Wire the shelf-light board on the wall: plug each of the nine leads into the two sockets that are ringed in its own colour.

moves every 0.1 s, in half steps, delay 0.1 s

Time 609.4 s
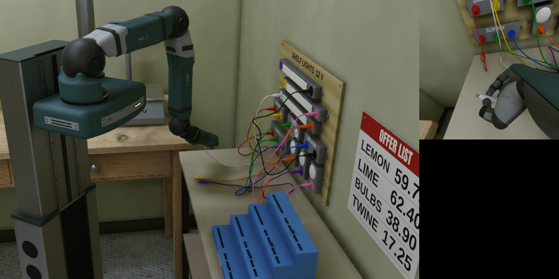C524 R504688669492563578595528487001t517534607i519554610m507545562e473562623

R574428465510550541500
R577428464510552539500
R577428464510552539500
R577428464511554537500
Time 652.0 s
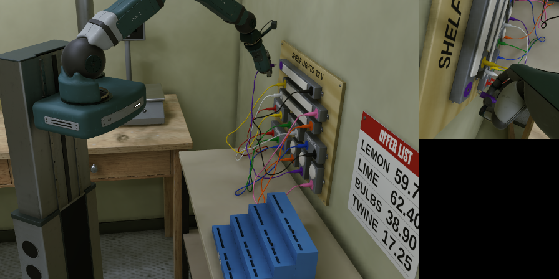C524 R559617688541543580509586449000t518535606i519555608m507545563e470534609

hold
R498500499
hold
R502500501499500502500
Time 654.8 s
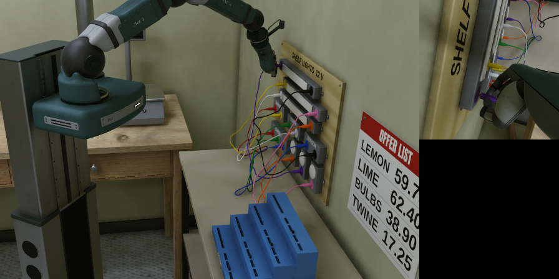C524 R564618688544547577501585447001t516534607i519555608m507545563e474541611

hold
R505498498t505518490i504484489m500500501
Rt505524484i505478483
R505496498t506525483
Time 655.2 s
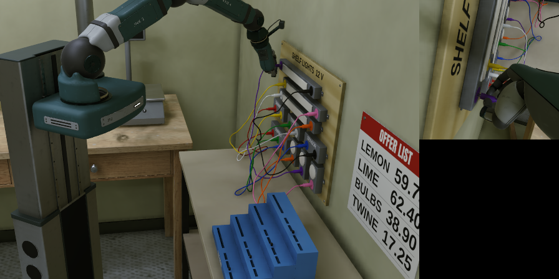C524 R564618688544547577501585447000t516534607i519555608m507545563e474541611

R507496499i506477482
R509496499m500500499
R512498498500502500500
R513496499
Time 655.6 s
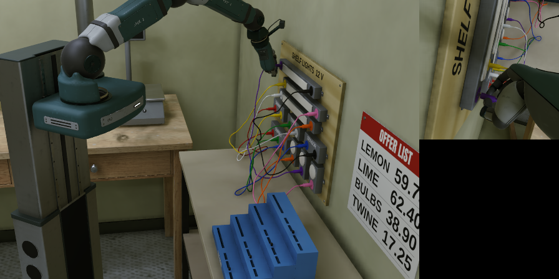C524 R565617689544547576501585447000t516535607i519555609m507545563e474541611

R517496500
R519496501
R522496500
R523496501
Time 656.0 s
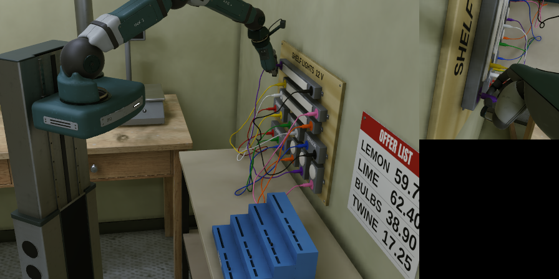C524 R565617689544548576500585447000t515536606i519555609m507545562e475543611

R525498502
R519498501502502501500
hold
hold
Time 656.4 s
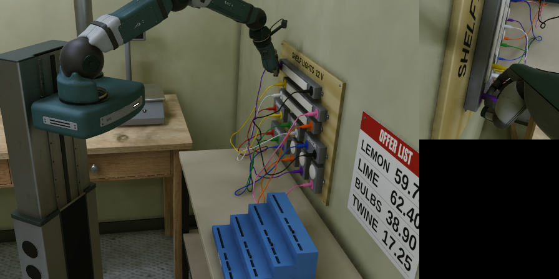C524 R567617689544548576500585447000t515536606i518555609m507545562e476544612

R504500500500500500500t504519489i504481487
R492500499499500502500t502507497i502493496
R490500498t500499500i500501500
Rt500497500i499503500
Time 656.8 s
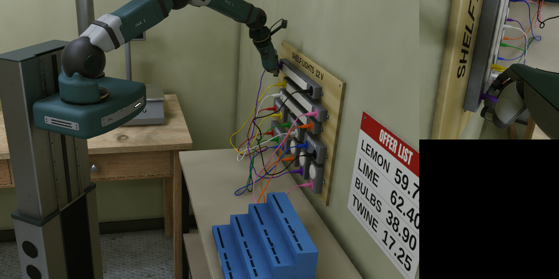C524 R566617688544548576499585447001t515534607i519555609m507545562e475542611

Rt500495499i499505500
R495500502t500489500i498513498m500499505
Rt502490501i499510498m500498507
Rt502498500i499506499m500498508
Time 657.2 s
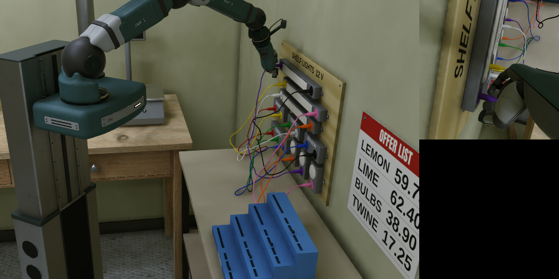C524 R565617688544548576499585447015t515525607i517566608m507544566e474542611

R497498497m500500506
R491490485m500500505
R479480472i500499500
R453468468501498498500
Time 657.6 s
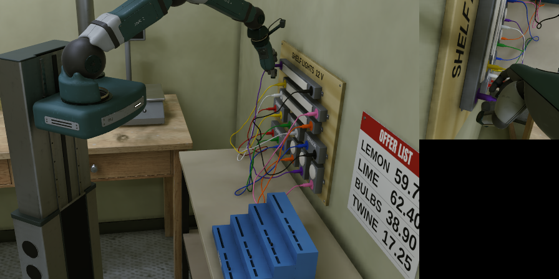C524 R563615686544548576499585447013t517527606i517567608m507543573e473537609

R429460467501494498500
R415460459498488495500
R412470445495482491500
R417484428493474484500
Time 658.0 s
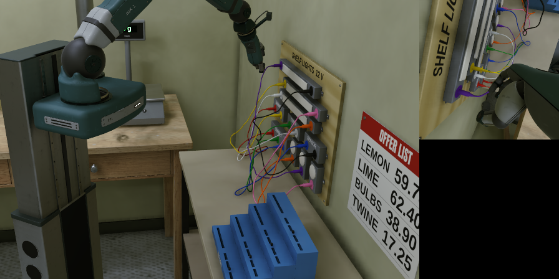C524 R547608677540547579507584446013t517527606i517567608m507543574e461520601

R422494415491468479500
R424500409488466476500
R424502409489466474500
R425502407487468473500
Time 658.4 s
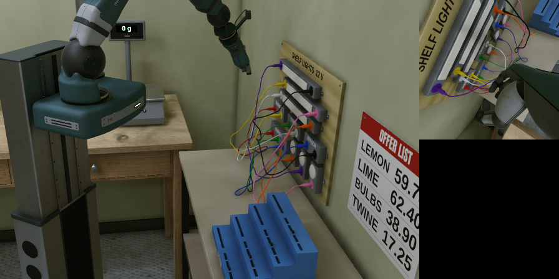C524 R531607660529546584533577446013t517527606i517567608m507543574e449507589

R425502407485470472500
R429500413486472475500
R438500423486476477500
R455502445490482483500
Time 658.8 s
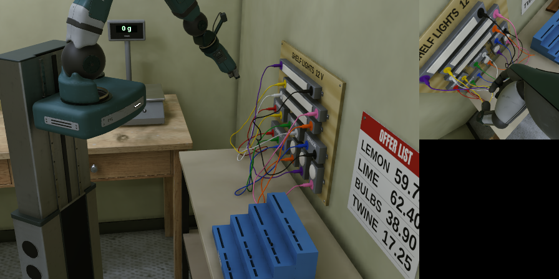C524 R516607642521549584558563448013t517527606i517567608m507543574e437500578

R471502465493490491500
R487502484497496497500
R497500497498498499500
hold
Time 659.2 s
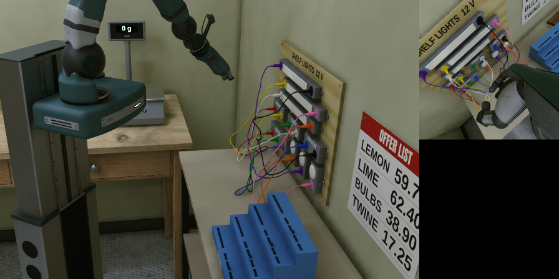C524 R513608637520551584563559449013t517527606i517567608m507543574e434499575

hold
R505506498491488494500
R512512496479476487500
R520520497467460480500
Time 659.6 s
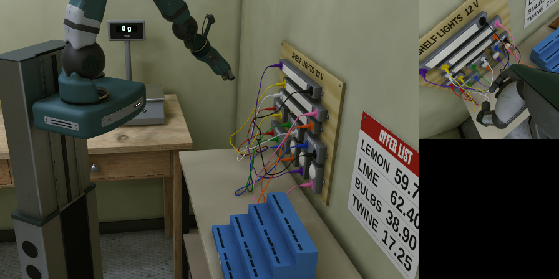C524 R513609637515556581570553451013t517527606i517567608m507543574e436499576

R527524498458448477500
R529528497452440474500
R529528497450436474500
R529528497453436472500
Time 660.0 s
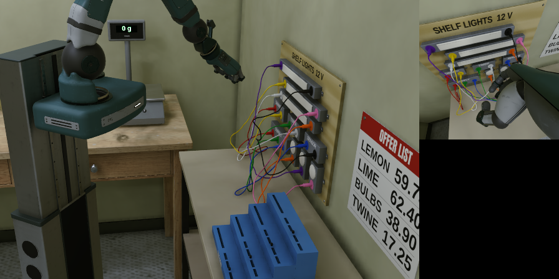C524 R518615636497579562593525472013t517527606i517567608m507543574e443502579

R529528497453436472500
R529528499452434474500
R529526499451434476500
R529526499454434475500
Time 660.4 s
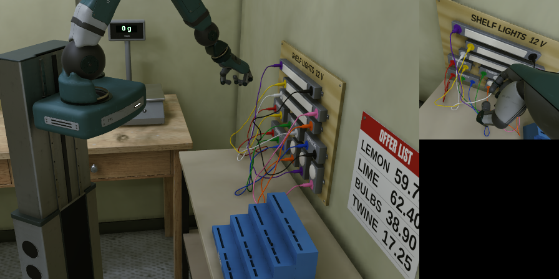C524 R524622634492595529599504513013t517527606i517567608m507543574e450505582

R526526500454432475500
R526528500454432475500
R525528502454432475500
R523528501456432476500
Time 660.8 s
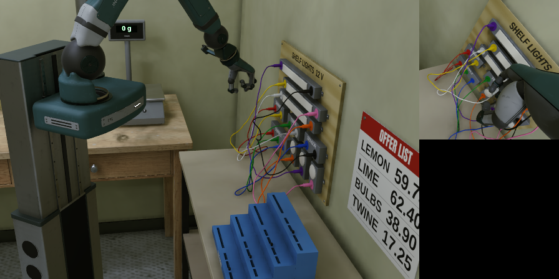C524 R530628633504600495582500558013t517527606i517567608m507543574e456509586

R523528501456432476500
R523528501456430476500
R523528501456430476500
R523528501456432476500
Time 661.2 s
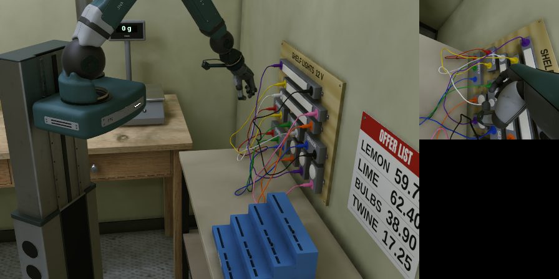C524 R536633632530591472545512588013t517527606i517567608m507543574e461514590

R522528498456432476500
R528532494456430476500
R533536487456432476500
R547542474459440479500
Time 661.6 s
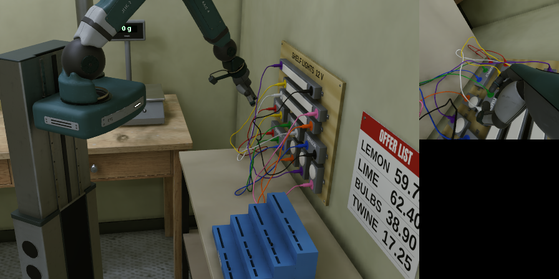C524 R543639631559574468504537593013t517527606i517567608m507543574e466519593

R557548460463450481500
R564548453468462483500
R564546448474472485500
R562544447478480489500
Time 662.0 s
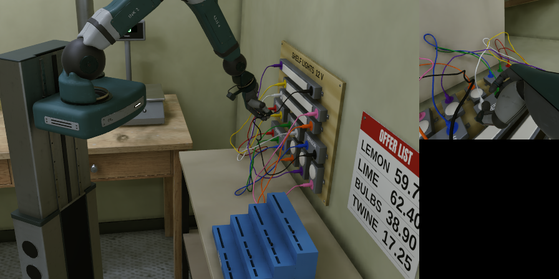C524 R557648623576558472484558580013t517527606i517567608m507543574e476528593

R557540450482484491500
R549534457489492496500
R543530463494500498500
R539526468498504499500
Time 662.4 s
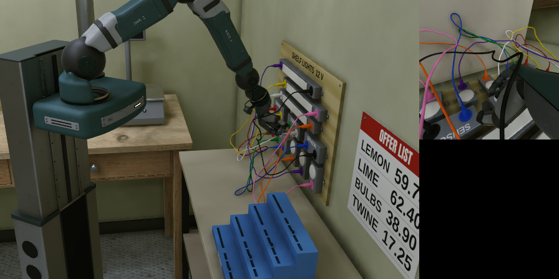C524 R568656614580553472482566573013t517527606i517567608m507543574e484536590

R536524469500506500500
R535522471500508500500
R534522475501506498500
R529518482501504498500
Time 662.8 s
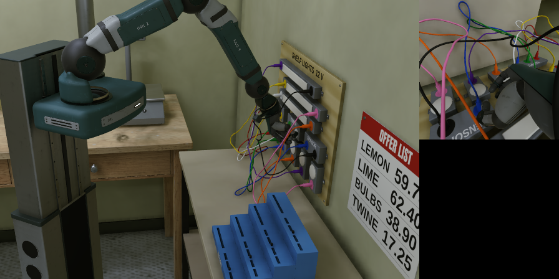C524 R575661608579552469485566573013t517527606i517567608m507543574e488543588

R525514486500504500500
R523508492
R519508495500502500500
hold
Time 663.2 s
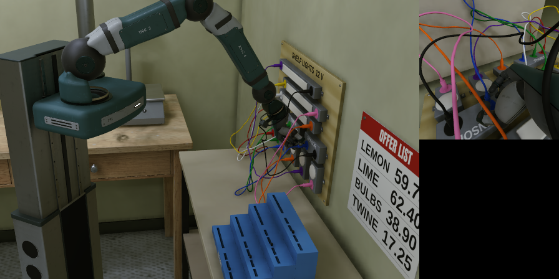C524 R580663606578552467487566574013t517527606i517567608m507543574e491547587

hold
hold
hold
hold
hold
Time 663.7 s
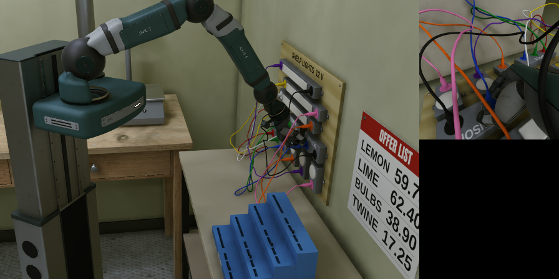C524 R580663606579552467487566574013t517527606i517567608m507543574e491547587

Rt501504500i501495500
hold
Ri501495500
Rt500503500i500495500
Ri500495500
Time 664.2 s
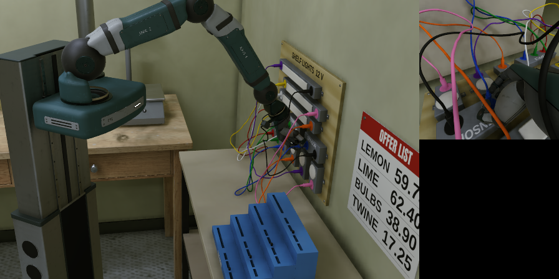C524 R580663606579552467487566574006t518531606i518561608m507543574e491547587

Rt500502500i500495500
Rt500503500i501495500
Rt500500499i500499499
Rt501509495i502491494m500501499
